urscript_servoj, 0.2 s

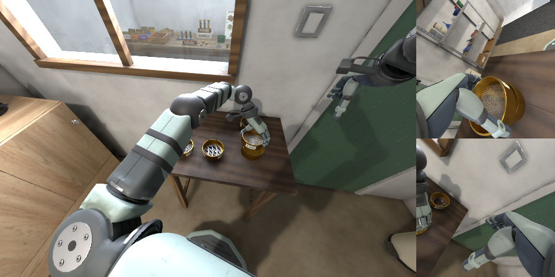R joints 161 13 33 87 43 -35 -18, 551 -157 329, 0 0 -100, 100 0 0, 81, tips 13 -10 103, 18 89 104, 3 90 105, -11 90 102. L joints 110 -4 4 41 -68 -53 -37, 560 7 90, 0 0 -100, 24 97 0, 81, tips 13 16 100, 18 -93 102, 3 -92 105, -10 -90 102. Torso joints 628. Camera 126 30 557, 59 26 -77, 40 -92 0
servoj([2.8159, 0.2278, 0.5737, 1.5270, 0.7471, -0.6122, -0.3103]) # right
rq_move(0) # right
set_thumb([0.013, -0.010, 0.103]) # right
set_index([0.018, 0.089, 0.104]) # right
set_middle([0.003, 0.090, 0.105]) # right
set_ring([-0.011, 0.090, 0.102]) # right
servoj([1.9113, -0.0736, 0.0667, 0.7176, -1.1933, -0.9244, -0.6461]) # left
rq_move(0) # left
set_thumb([0.013, 0.016, 0.100]) # left
set_index([0.018, -0.093, 0.102]) # left
set_middle([0.003, -0.092, 0.105]) # left
set_ring([-0.010, -0.090, 0.102]) # left
set_torso([0.628])

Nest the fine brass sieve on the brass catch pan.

servoj([1.9009, -0.1069, 0.0599, 0.7186, -1.1833, -0.9017, -0.6547]) # left
set_thumb([0.009, 0.007, 0.103]) # left
set_index([0.017, -0.080, 0.105]) # left
set_middle([0.003, -0.081, 0.106]) # left
set_ring([-0.010, -0.084, 0.104]) # left
